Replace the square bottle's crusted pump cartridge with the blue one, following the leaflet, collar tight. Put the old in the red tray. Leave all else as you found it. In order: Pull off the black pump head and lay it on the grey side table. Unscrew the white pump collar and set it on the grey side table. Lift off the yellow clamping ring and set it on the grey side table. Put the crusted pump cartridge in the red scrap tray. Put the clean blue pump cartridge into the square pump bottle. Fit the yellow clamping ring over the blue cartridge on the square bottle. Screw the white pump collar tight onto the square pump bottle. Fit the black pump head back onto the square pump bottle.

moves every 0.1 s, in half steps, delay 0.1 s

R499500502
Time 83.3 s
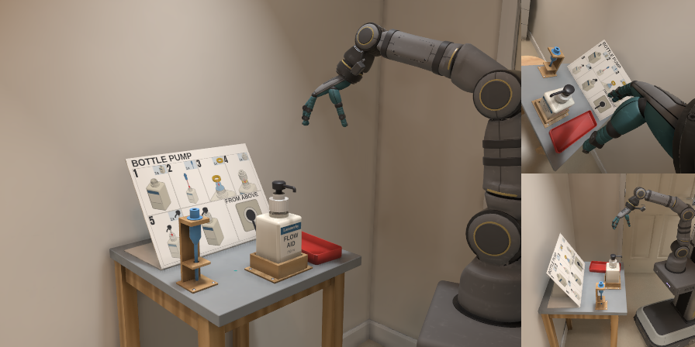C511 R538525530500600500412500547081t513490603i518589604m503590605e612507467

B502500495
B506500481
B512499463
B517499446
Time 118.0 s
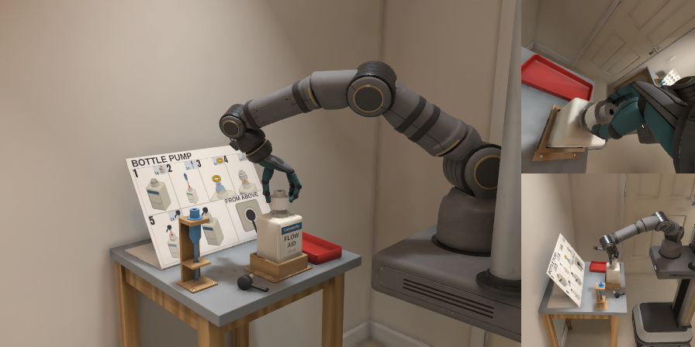C511 R511570522500600500597500524040t512513605i517565605m503565605e554504478

R501498502499484498500t503529492
R501498502500466500500
R500498500500438500500
R500498500500414500500
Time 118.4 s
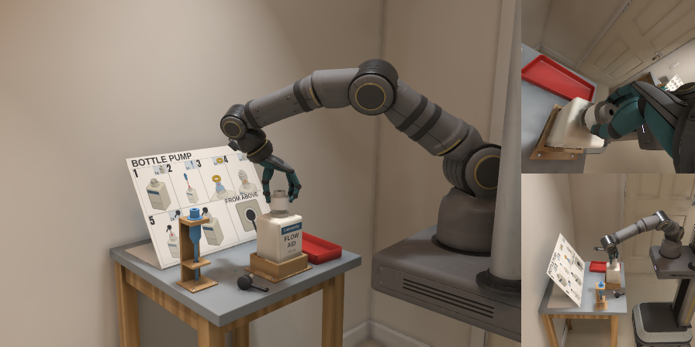C511 R511570522500600500594500533039t513512605i517565605m503564605e554504477

R498498501500390500500
R498498501500374500500
R499498498500364500500
R499498498500360500500
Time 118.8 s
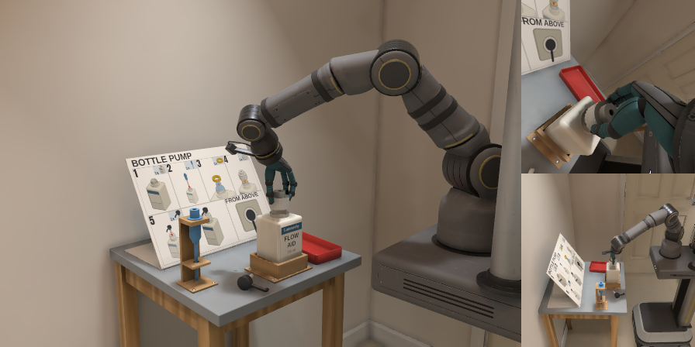C511 R511570522500600500559500581039t514513605i517565605m503564605e563495472

R497498497500360500500t500528492m501491497
R499498496498360501500
R499498496498360501500
R500498494498362501500
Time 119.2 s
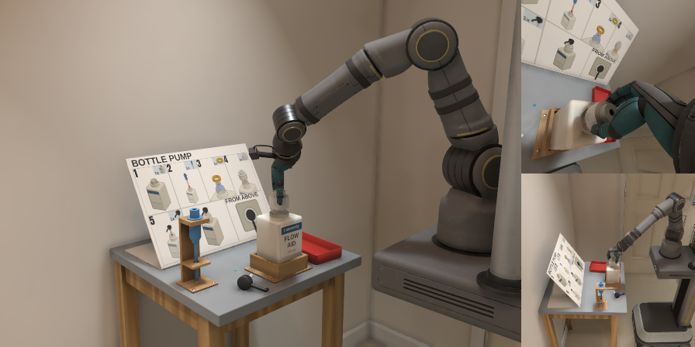C511 R511570522501600500485500599039t513513604i517565605m503565605e579484473

R502498496498382501500
R502498496498406501500
R502498496498426501500
R502500499498434501500
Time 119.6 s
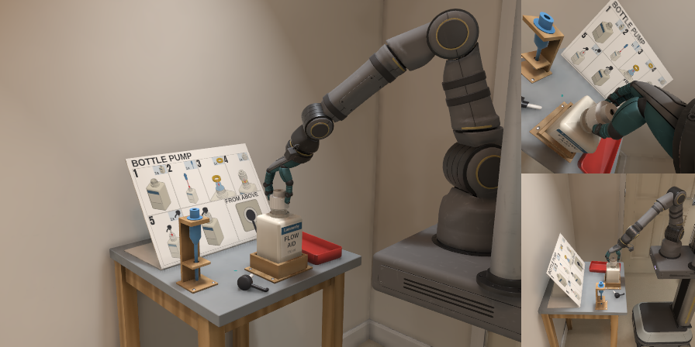C511 R511570521501600500428501569039t512514604i517566605m502566605e591479478

R502500499498438501500t502526493m502488497
R503500500500438500500e513500534
R502500499500440500500
R502500499497438500500
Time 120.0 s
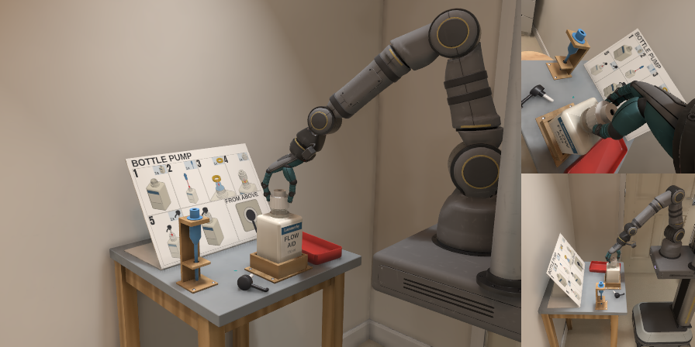C511 R511569521501600501409500540040t511514604i517566605m503566605e593479482

R502500499496430501500e502508546
R502500499494410500500
R502498499494386500500
R502498499496368501500t504526493
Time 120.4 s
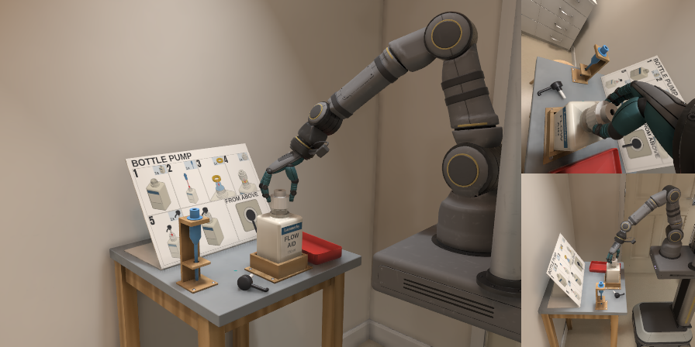C511 R511569521501600502400501500040t511514604i518566605m503566605e594480488

R502498499496360501500
R503498500496360501500
R503498500496362498500
R504500502496370498500
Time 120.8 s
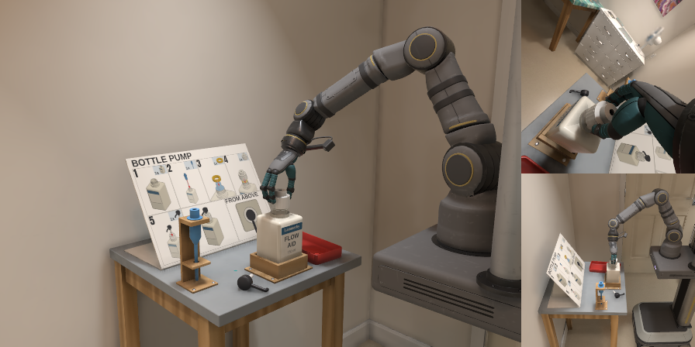C511 R512569521500600501428501430040t513513604i517565605m503565605e589486502

R504500502499384498500
R503500503499408498500
R503498503499432498500
R503496503499460498500
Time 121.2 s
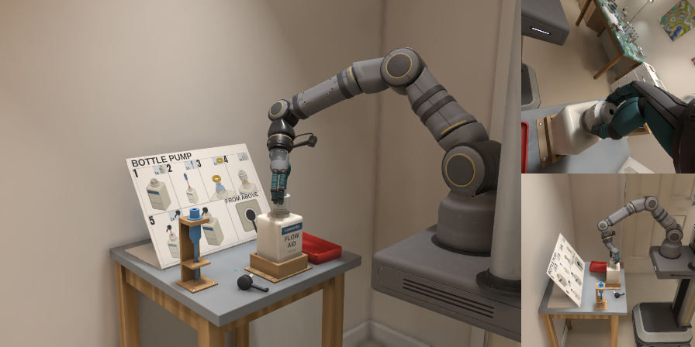C511 R512569521500600500483500401040t513513604i517565605m504565605e580496512

R503494503
R503490500
R503484500
R502484499
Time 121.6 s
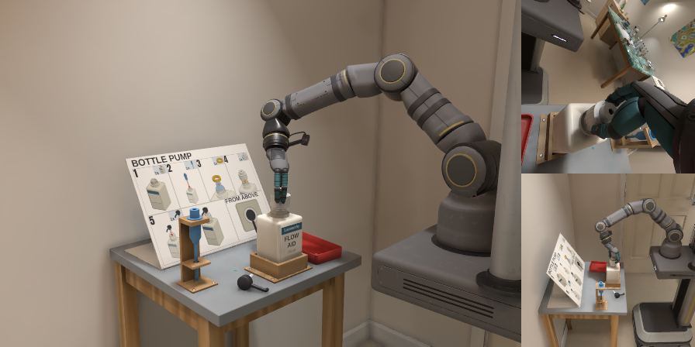C511 R512568521500600500496500400040t513513604i518565605m504565605e577499514

R502484499
hold
hold
R501498502
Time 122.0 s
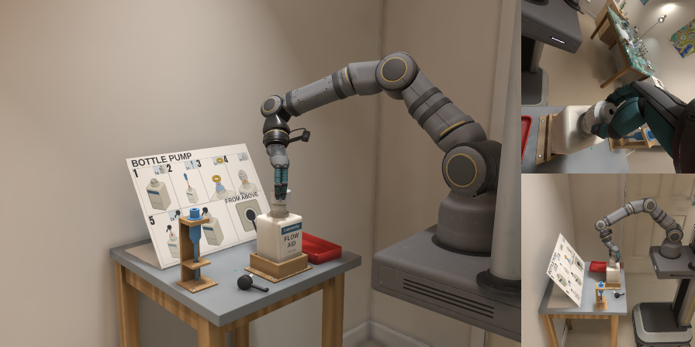C511 R512566521500600500496500400040t513513604i518565605m504565605e577498513

hold
hold
R501486502
R500470500
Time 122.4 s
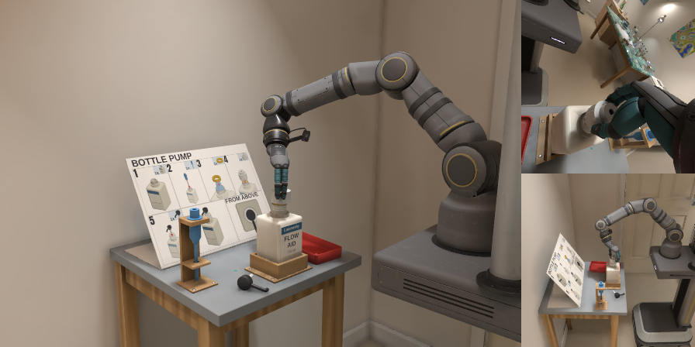C511 R512566521500600500496500400040t513513604i518565605m504565605e577498513

R497456500500508500500
R490452498500520500500
R472460492500544500500
R450472484498568501500
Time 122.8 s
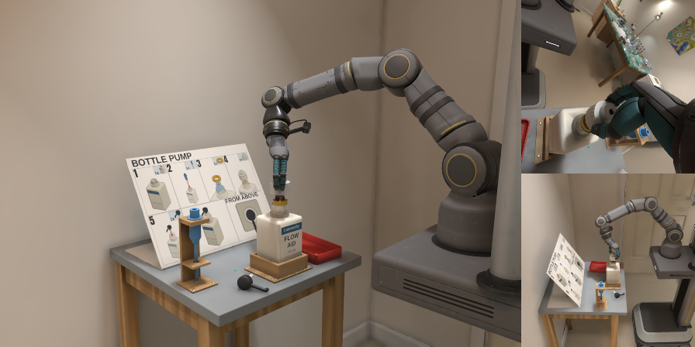C511 R511560521501600500490500401040t513513604i518565605m504565605e578497512

R429496478500594500500
R421520475500614500500
R421540475500626500500
R427552478501632502500t501528493m500490498
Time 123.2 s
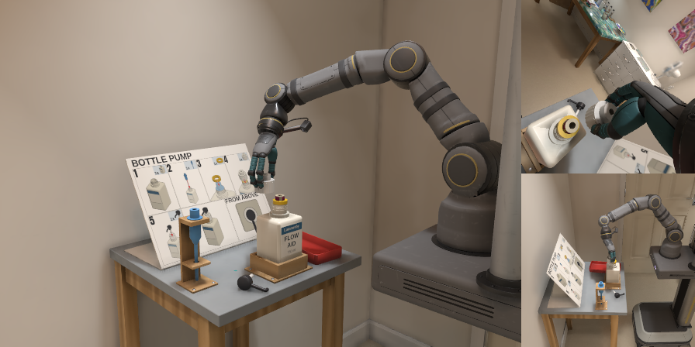C511 R500560517501600500443501418040t513513604i518565605m504565605e580493508

R435562482501632502500
R443572482501632502500
R450578484501626502500
R456582485501618502500
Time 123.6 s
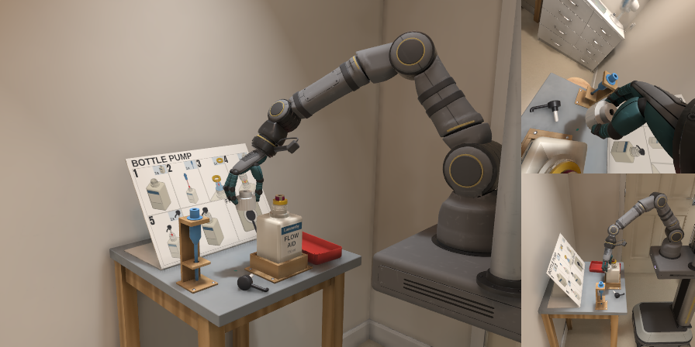C511 R490570514502600499403502478040t513513604i518565605m503565605e580488500

R460592487503612503500
R463606487503606503500e402544368
R467616489504600502500e391574349
R472622492505588503500
